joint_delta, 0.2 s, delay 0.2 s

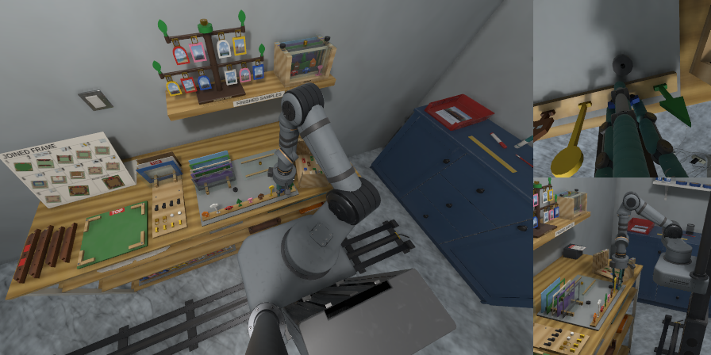R joints 67 -81 52 129 2 -1 -17, 392 -76 39, 0 0 -100, 50 -87 0, 28. Torso joints 863. Camera 6 145 863, 51 -18 -84, -34 -94 0

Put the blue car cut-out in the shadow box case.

R502499498500494501501472
